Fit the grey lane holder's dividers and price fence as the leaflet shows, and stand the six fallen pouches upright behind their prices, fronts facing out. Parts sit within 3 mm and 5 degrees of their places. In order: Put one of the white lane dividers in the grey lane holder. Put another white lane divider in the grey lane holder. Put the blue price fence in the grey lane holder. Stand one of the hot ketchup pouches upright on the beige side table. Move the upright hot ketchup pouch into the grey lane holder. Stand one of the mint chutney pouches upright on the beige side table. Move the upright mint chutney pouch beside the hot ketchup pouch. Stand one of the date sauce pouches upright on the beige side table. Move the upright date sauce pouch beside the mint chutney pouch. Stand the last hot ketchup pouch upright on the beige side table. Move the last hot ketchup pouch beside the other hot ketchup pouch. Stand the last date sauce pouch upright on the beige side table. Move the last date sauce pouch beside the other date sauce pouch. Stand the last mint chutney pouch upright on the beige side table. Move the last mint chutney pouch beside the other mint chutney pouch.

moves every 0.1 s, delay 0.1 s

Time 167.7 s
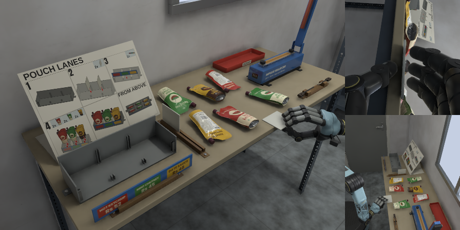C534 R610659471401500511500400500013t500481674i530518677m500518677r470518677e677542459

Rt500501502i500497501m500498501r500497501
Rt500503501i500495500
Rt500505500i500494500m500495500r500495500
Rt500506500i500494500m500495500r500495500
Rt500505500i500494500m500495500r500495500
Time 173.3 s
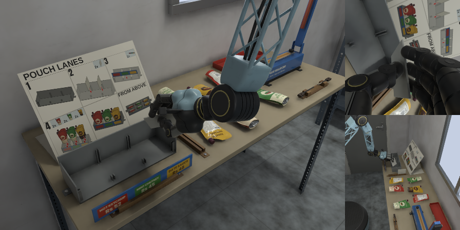C534 R490618421445555563502425566000t500491675i530506677m500512678r470509678e567473393

R466501480493520510500
R469502481493519509500
R471502481492518509500
R474501481492518510500
R475501483492518510500
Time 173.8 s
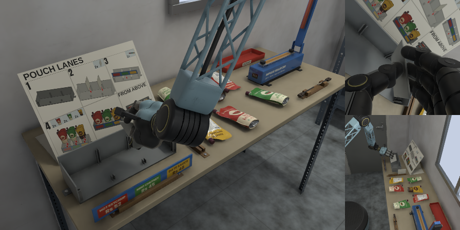C534 R473619411460557572538439569000t500491675i530506677m500512678r470509678e555482387

R476502484491518509500
R476501484490518509500i500489494m500484492
R477501485490518510500
R479501485490517510500
R483502488492514508500e491514503
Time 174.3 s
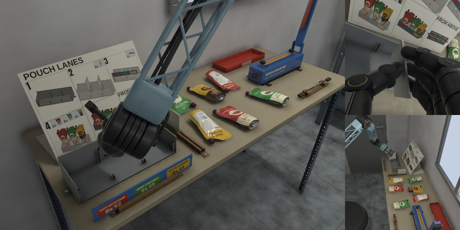C534 R461620402475564573570460559000t500491675i530506677m500512678r470509678e548490385

R486501491494510506500e493511503
R492501495496506503500
hold
hold
hold
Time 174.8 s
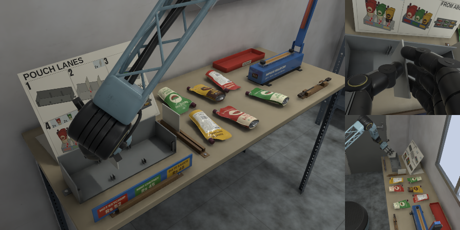C534 R456621399480568571580469552000t500491675i530506677m500512678r470509678e546493385

hold
Rt500514494
R499500502
R496501506500501501500
R493502509501502501500
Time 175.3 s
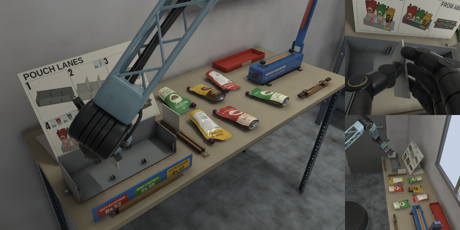C534 R455621400480568571580470552000t500490675i530506677m500512678r470509678e546493386

R492503510501502501500
R492502508500502501500
R493501508500502502500
R495501506
R497501503
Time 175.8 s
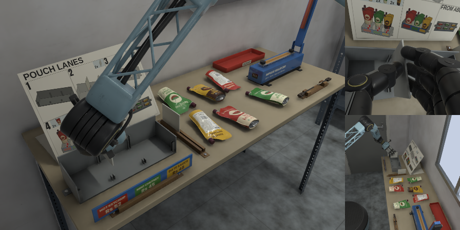C534 R452622404481567572582471549000t500490675i530506677m500512678r470509678e544497386

hold
hold
R500504501501500500500
R499507502
R499508502
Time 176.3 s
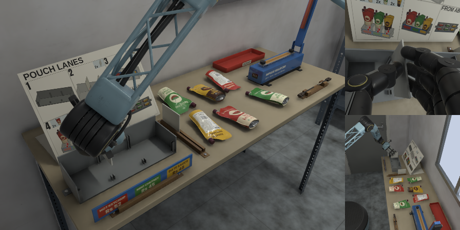C534 R451624405481566573582470548000t500490675i530506677m500512678r470509678e543498386

R500506501
R501503500
hold
hold
R500507500
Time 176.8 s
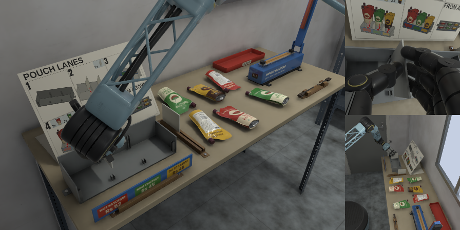C534 R451626405481566573582471548000t500490675i530506677m500512678r470509678e542499386

R500515500
R500519501
R500518501m500483491
R500515500
R500513500
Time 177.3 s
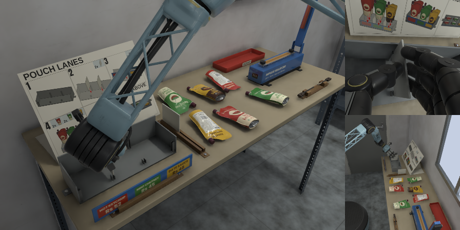C534 R451634405481566573583470548000t500490675i530506677m500512678r470509678e539505386

R500511500
R500509501
R500506500
hold
hold
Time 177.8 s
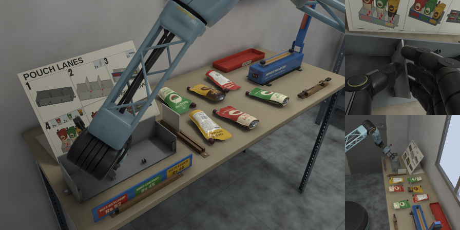C534 R451638405481566573582470548000t500490675i530506677m500512678r470509678e538508386

Rt500510496i500492496m500487494r500493497
Rt500503499i500497499m500496498r500498499
Rt500499500i500501500m500501500r500501500
hold
Rt500499500i500501500
Rt500499500i500501500m500500499r500501500
Rt500497500i500503500m500502500r500503500
Rt500492500i500509500m500506499r500508499
Rt500488500i500511500m500509499r500508499
Rt500492501i500510501m500505500r500506500
